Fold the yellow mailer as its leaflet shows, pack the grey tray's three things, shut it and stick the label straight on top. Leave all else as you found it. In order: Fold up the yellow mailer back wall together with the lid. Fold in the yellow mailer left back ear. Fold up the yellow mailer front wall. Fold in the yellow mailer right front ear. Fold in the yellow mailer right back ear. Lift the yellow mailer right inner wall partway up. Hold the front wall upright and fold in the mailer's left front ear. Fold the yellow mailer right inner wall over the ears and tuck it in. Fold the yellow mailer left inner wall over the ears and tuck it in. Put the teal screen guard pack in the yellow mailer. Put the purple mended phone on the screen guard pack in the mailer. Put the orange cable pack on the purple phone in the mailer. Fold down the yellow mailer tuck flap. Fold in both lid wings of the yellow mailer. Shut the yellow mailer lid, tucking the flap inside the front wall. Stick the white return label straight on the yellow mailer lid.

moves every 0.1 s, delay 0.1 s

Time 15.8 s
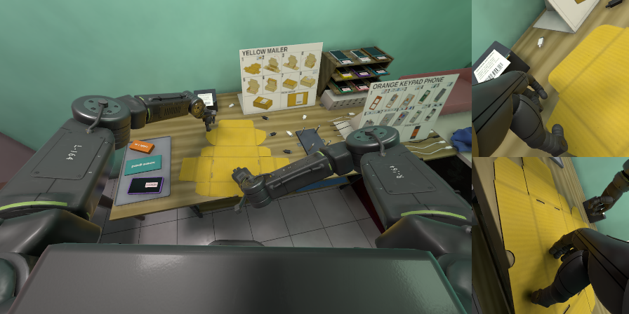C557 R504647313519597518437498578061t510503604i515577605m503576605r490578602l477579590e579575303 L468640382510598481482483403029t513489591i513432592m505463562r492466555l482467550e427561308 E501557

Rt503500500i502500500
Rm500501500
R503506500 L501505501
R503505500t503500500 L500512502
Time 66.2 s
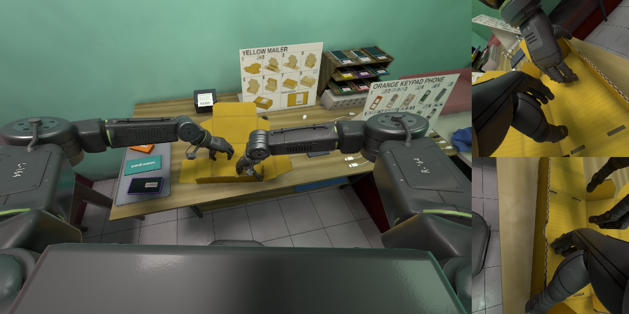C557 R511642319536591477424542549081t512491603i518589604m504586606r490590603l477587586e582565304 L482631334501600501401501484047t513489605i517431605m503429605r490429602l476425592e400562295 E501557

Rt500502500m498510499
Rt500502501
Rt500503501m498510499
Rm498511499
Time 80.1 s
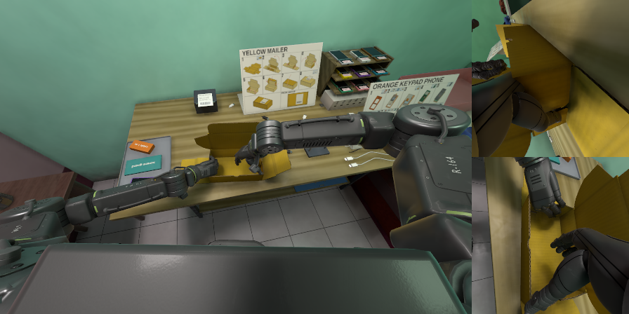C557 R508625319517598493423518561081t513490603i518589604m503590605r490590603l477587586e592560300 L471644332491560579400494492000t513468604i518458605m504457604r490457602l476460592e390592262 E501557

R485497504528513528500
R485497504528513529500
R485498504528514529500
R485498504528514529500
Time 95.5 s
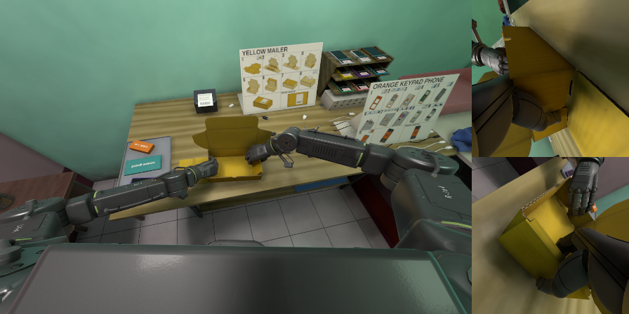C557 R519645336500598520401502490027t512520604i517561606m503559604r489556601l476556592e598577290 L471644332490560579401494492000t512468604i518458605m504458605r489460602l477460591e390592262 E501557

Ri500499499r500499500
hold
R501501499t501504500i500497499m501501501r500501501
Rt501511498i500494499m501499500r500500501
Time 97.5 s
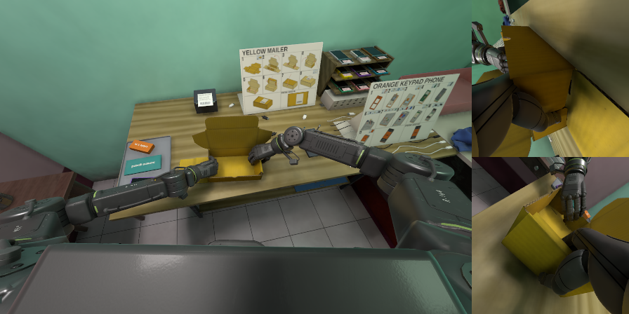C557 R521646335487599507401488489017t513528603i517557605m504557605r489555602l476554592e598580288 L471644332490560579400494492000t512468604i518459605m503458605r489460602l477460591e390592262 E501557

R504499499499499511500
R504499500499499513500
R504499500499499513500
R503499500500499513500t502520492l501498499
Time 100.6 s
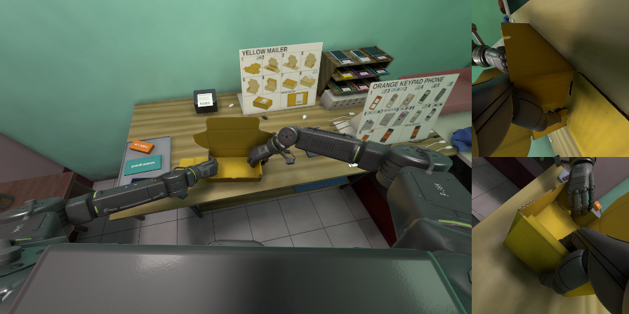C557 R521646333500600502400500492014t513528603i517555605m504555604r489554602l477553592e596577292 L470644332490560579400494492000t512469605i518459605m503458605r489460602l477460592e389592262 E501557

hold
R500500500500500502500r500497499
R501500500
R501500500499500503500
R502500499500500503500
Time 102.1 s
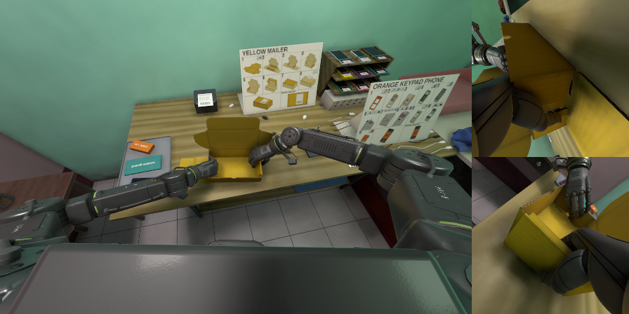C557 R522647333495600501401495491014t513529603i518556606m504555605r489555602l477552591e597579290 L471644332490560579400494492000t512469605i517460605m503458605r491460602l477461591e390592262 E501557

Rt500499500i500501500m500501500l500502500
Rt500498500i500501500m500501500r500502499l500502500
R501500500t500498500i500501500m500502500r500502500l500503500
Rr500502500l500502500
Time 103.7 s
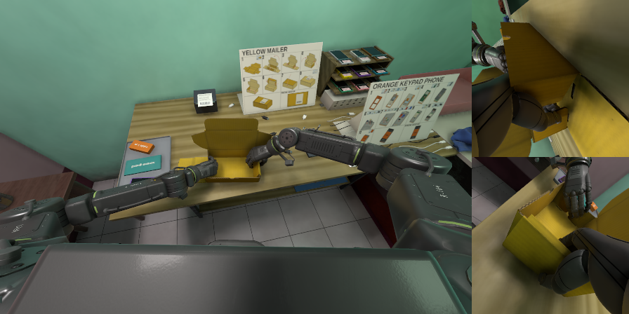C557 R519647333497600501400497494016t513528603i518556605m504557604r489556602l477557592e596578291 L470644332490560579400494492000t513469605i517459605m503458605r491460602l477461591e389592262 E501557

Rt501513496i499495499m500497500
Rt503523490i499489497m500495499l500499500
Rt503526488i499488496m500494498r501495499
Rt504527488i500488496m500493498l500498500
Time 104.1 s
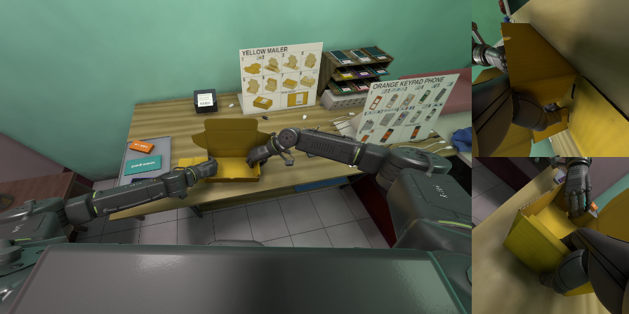C557 R520647333497600501400497494011t512530602i517554604m504554604r489554602l477556592e596578291 L470644332491560579400494493000t513468605i517458605m503458605r491460602l477461591e389592262 E501557

Ri500488496l500497500
Rm500494498r500496499
hold
hold
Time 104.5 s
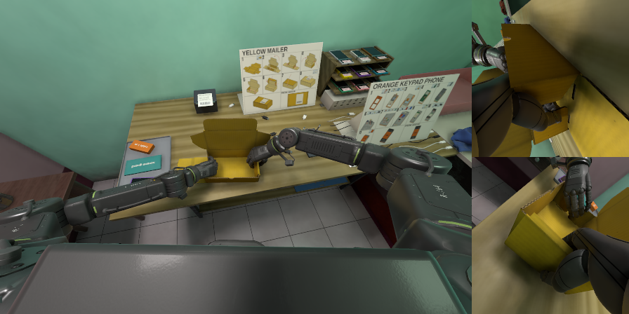C557 R520647333497600501400497494008t512532603i518552604m503552604r490552602l477553592e597578291 L470644332491560580400495493000t513468605i517458605m503458605r491460602l477461591e389592262 E501557

hold
Rm500496498
Rt504524488
Ri499490497
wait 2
Rt502513495i500495498m500498499r500498499
Rt501500500i501500500m500499500r500499500
Rt500499500i500501500m500501500r500501500l500501500
Rt500499500i500501500m500502500r500502500l500502500
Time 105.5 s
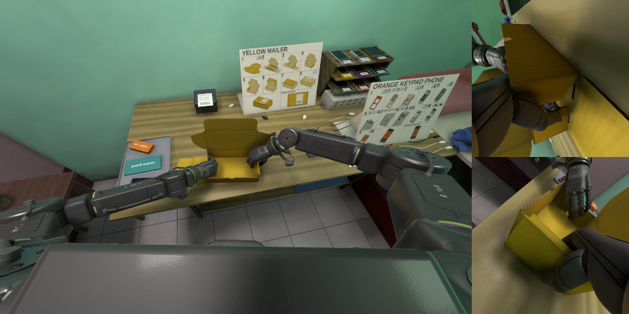C557 R519647333497600501400497494013t512528604i518553605m503553604r489552602l477553591e596578291 L470644332491560580400495493000t513468605i517458605m503458605r491460602l477461591e390592262 E501557

hold
hold
Rt501504499l500501500
Ri500499499
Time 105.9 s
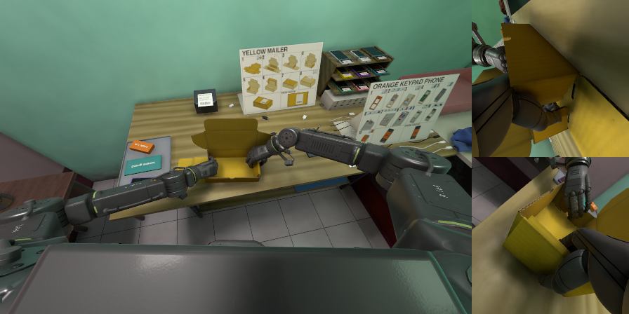C557 R519646333496600501400496494016t512526604i518555605m503555604r489554602l477555592e596578291 L470644332491560579400494493000t513468605i517458605m503458605r491460602l477461591e390592262 E501557

Rt501505498
hold
R501500499t501506498
hold
Rt501506498
Rt501507498
Ri500498500
Rt501499501i500502501m500501501r500501500l500502500
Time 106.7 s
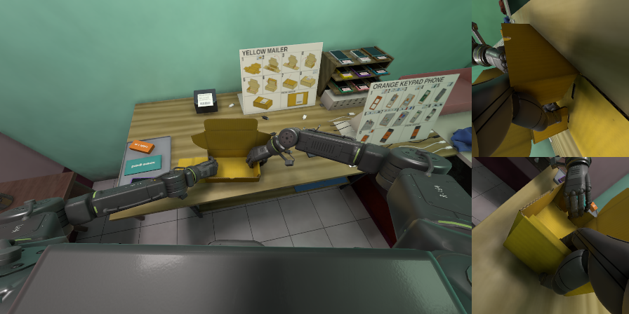C557 R519647333496600501400496494015t512528603i518555604m503555604r489554602l477555592e597578291 L470644332491560579400494493000t513468605i517458605m503458605r491460602l477461591e390592262 E501557

Rt501501500i500500501r500498500l500498500
Rt501505499i500498499m500499500
R501500499t501509497i500495498m500498499
Rt502518493i500491497m501495498r500497499
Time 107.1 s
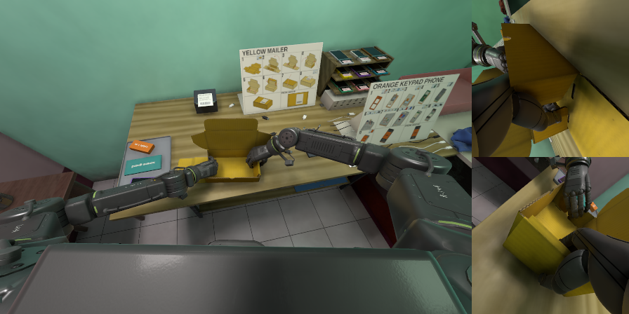C557 R519647333496600501400496494015t512527603i518555604m503555605r489554603l477554592e597578291 L470644332491560579400494493000t513468605i517458605m503458605r491460602l477461591e390592262 E501557

Rt504526488i499488496m501493497r501495498
hold
Ri499490497m500495499l500499500
R500498499t504522490i500490497l500498500 Li498523487r500502498
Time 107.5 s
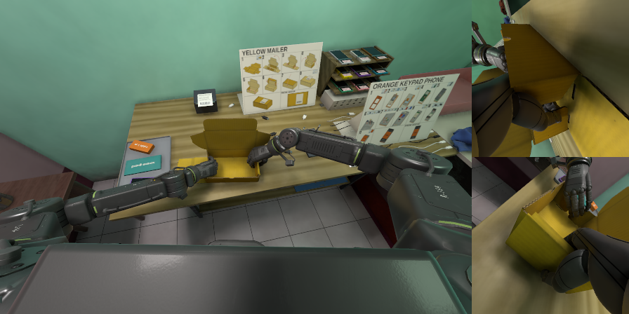C557 R520647333497600501400497494005t512533602i517551603m504551603r490551601l477553591e597578290 L470644332491560579400494493000t513468605i517458605m503458605r491460602l477461591e389592262 E501557

R502498499m500495499
R504498499t504523489i500489496m500494498l500498500
R505498499i500488496m500493498l500498500
R506499499i499487495r500497499l500498500
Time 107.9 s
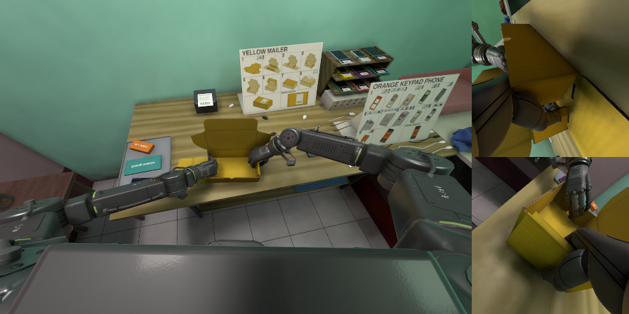C557 R521647333496600501400496494004t512534602i517551604m504551604r490551601l477551592e597578290 L470644332491560579400495493000t513468605i517458605m503458605r490460601l477461591e390592262 E501557

R506499499m500492497l500499500 Lt502473487r500502499
Rl500499500
R503499500
hold
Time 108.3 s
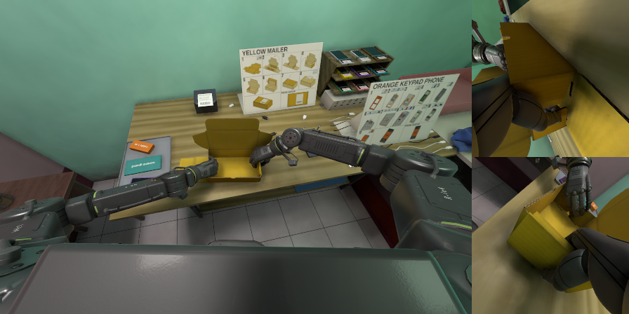C557 R522647333496600501400496494004t512535602i516551604m503551605r490551602l477551592e598578289 L470644332490560579400494492000t513468605i517459605m503458605r490459602l477461591e390592262 E501557

hold
Rt503522490i501486495m501491496l501498499
hold
Rt502512495i500492498m500495498r500498499l500499500
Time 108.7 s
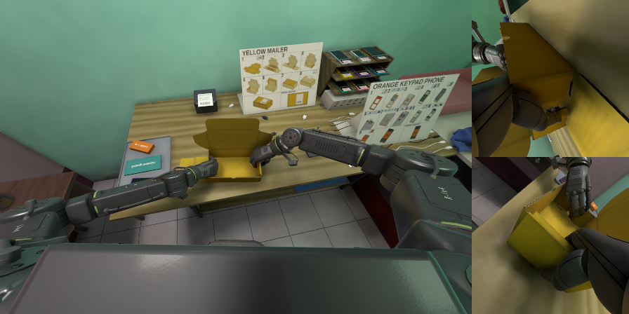C557 R523647333496600501400496494004t512535602i518551605m504551605r490551602l477551591e598578289 L470644332490560579400494492000t512468605i517459605m503458605r490459602l477461591e390592262 E501557

Rt500501499i499499500m499500500r500499500l499500500
Rt500499499i499501500m499501500r500501500l500501500
Ri499501499l500501500
R501499499503500499500i499500499
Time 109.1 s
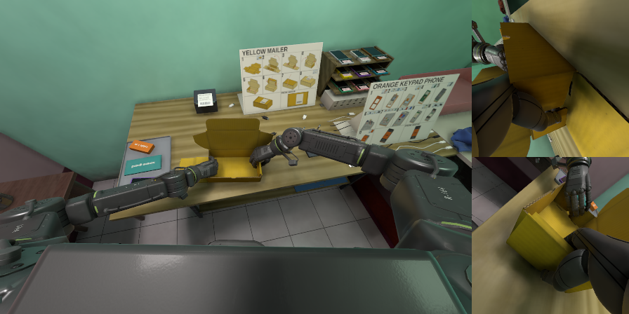C557 R523647333496600501400496494008t512532602i517553605m503553605r490552602l477552592e598578289 L470644332490560579400494492000t512468605i517459605m503458605r490459602l477461591e390592262 E501557

R500499500510500498500
R499498500516501498500t500496501i501501500m501500500r500501500l500501500
R498497500519501498500t501500501i501499500m501498500r500499500l500498500
R498497500520501497500t502507498i501495499m501497499e509493495
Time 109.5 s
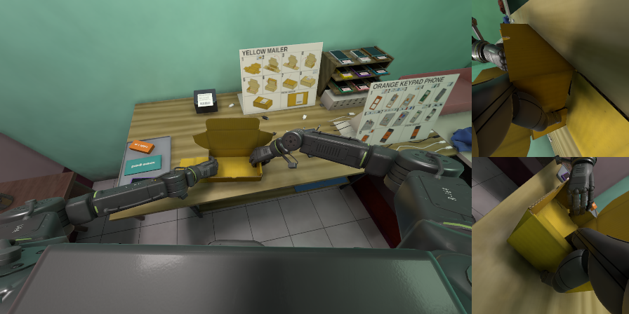C557 R522646333498599515400499495011t512530603i517554605m503554605r490554602l477553592e601577288 L470644332490560579400494492000t512468605i517459605m503458605r490459602l477461591e390592262 E501557

R498496501521500497500t502515495i500491498m500494498
R497497501521500497500t502513495i500493498m500495498r500498499
R497496501521500498500t501509497i500496499l501498499
R496497501518500498500t501505499i500498500m500498500r500499500
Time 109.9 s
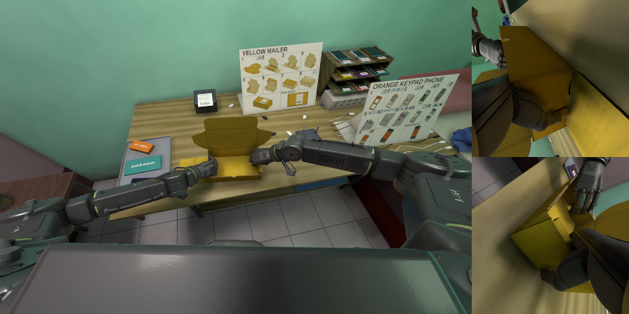C557 R522645335501593538400504495006t513533603i518551604m503551605r490552602l477551592e603576286 L470644332490560579401494492000t513468605i517459605m503458605r490460601l477461591e390592262 E501557

Rt500502500i500501501m500499500r500501500l501499500
Rt500501500i500502501
R500499500502500500500t500501500i500503501m500500499l500501500
Rt499500500l499500500
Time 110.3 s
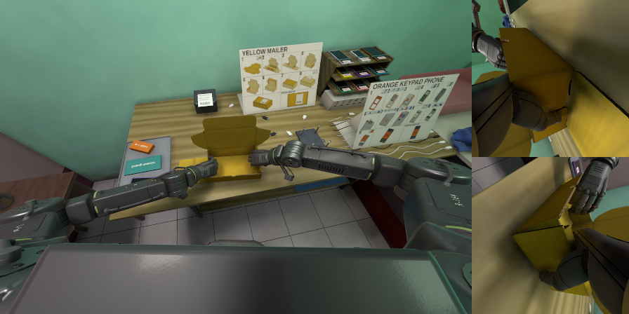C557 R521645335502588547400505496009t513530604i518552605m503552605r490553602l477551592e604578284 L470644332490560579401494492000t513468605i517459605m503458605r490460601l477461591e390592262 E501557

Rt499500500r500501500 Lr500501500
Rt499499500m500499500
hold
R500500499t500506498i500498499 L500500499
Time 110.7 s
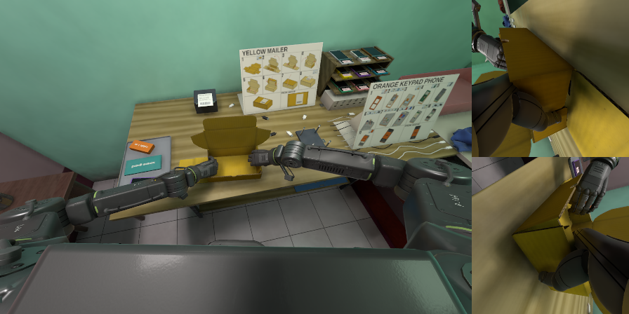C557 R521645336502588547400505495012t512529604i518554605m503553606r490554602l476551592e604578284 L470644332490560579401494492000t513468605i517459605m503458605r490460602l477461591e390592262 E501557

R500501499502498500500t502515494i499492497m500494498r500499500l501498500 L500499499
R500503498503496500500t503525489i499487495m500491497r500498500
R500504498503495500500t504526487i499486495m500491496r500497499l500498499
R500504498502496500500l500497499
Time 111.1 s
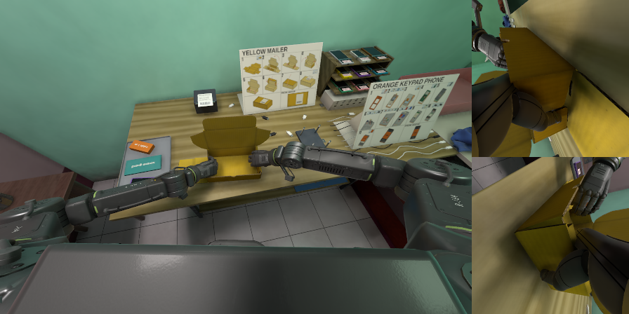C557 R521645335501587549400505493004t513534603i517550604m503551605r490552602l477550592e604578284 L470644332490560579401494492000t513468605i517458605m503458605r490460602l477461591e390592262 E501557

Rt503523488i500487495m501492496r500498499
R500501499501499500500
Rr500499500
hold
hold
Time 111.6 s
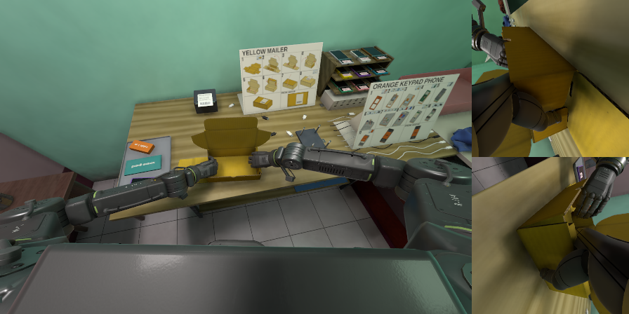C557 R521646335499587550401505490004t514534603i518550604m504550605r490551601l477549591e604578284 L470644332490560579401494492000t513468605i517458605m503458605r490460602l477461591e390592262 E501557

hold
hold
L500499499
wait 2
R498499499501500500500t501521490i499489496m500492497r500498500 L500498500496500500500t500484494i499513494m500501500
R498499498503501500500t500518491i499490496m500493497 L500497501493500500500t500498500i500501500m500501500r500501500
R498500497507501501500t500517492i499491497m500494497 L500497501493500500500t500501500i500499500m500499500r500499500l500499500
R499500497511501501500t500515494i499492498m500495498 Lt500501500i500499500m500498500r500498500l500498500
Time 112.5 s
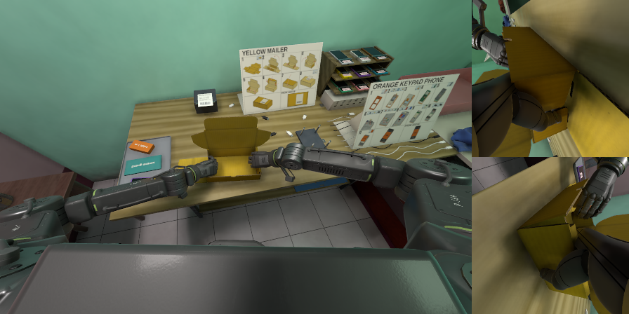C557 R521646335499586551401505490004t513534603i518550604m503550605r490550601l477549591e604579283 L470644332490563577400494492000t513469605i517458606m503458605r490460602l477461591e389591263 E501557

R499501497515499501500t499513495i499493498 Lt500501499i500495501m500497500r500496500l499497500
R499501497517497500500i499494498 Lt500502499m500496500r500496500l499497500
R500503497516497500500t499512495i500495498m500496498 L500499499t500506499i500488500m500491500r500488501l499490501
R501505498515498500500t499511496i500496499m500497499 Lt500513499i500483499m500487500r500486501l499484501
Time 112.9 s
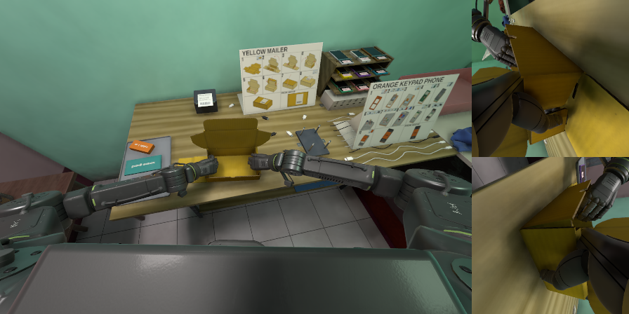C557 R520646335498579562401505491005t513532603i517550604m503550605r490550601l477548591e605583279 L470644332490565575400494492003t513472605i517457606m503455605r490456602l476458591e389590265 E501557

R502508499514499501500 Lt500517499i500482499m500484500r500484500l501482501
R503510500513500500500t502513494i500495498 Lt500513500i500485499l500484501
R503511500510500500500m501496498 Lm500491500r500492499l500489500
R503511501t502513495 Lt500502501m500495500r500494500l501493499
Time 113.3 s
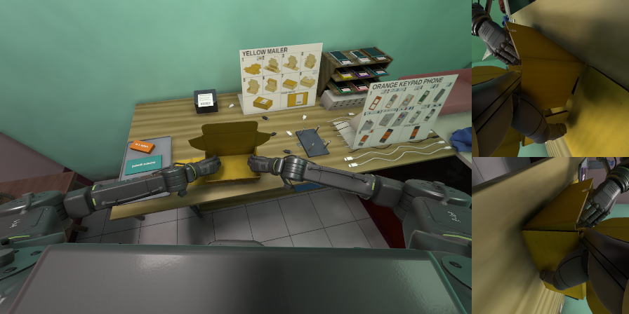C557 R520645335497570571401506490005t513532603i517550604m503550605r490550601l477548591e606588275 L470644333490565575400494492038t513488604i517437605m503438605r490439602l476438593e390590266 E501557

R501500501499500500500i500495499m500497498 Lt500498500i501497500l501496499
hold
Lt500498500i501497501
hold
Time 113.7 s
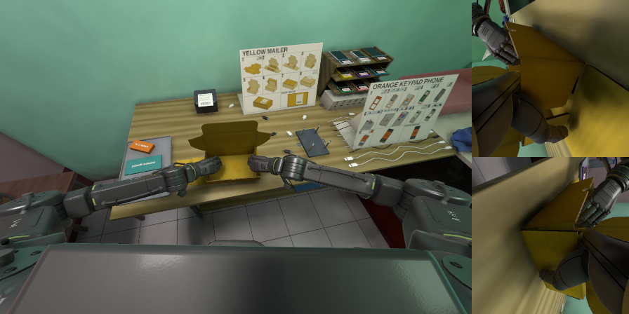C557 R520644334498573569401506490005t514532603i518550604m503550605r490550601l477548591e606586275 L470644332490566575400494492040t513487604i517435605m503435605r490434602l477432592e389589265 E501557

hold
R500503500499499501500t500507498i500497499m500498499l499500500 Lt500505500i501491500m500494500r500494500l500494500
R500505502495499500500t500500499i500500499m501500500r500500501l499500500 L500498499t500511500i501484499m500489500r500488500l500490499
R500506502492500500500t500499500i500501500m500501500r500501500l500501500 L501487496t500516500i501479498m500484500r500484500l500488498
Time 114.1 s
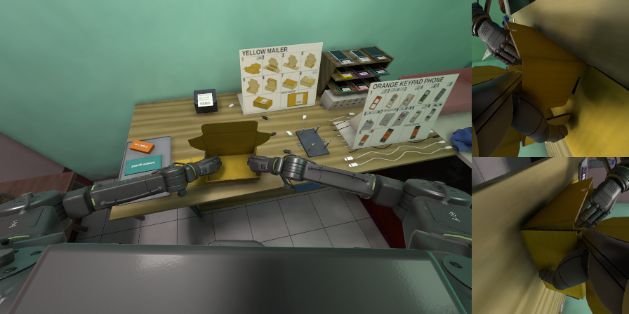C557 R520644335497572569401506490005t514532603i518550604m503550605r490550601l477548591e606587275 L470643332490565575400494492042t513488604i517433606m503434605r490433602l477431592e389589265 E501557

R501506503492500499500m500501500 L502473492498497500500t500518499i500482498m500482500r500482500l500488496
L505466487491490498500t500514499i500490499m500486500r500488500l500490495
Rr500501500 L508466484483481496500i499497500r500493500l500493496
R501502499500500500500 L511470482477475494500r500497499
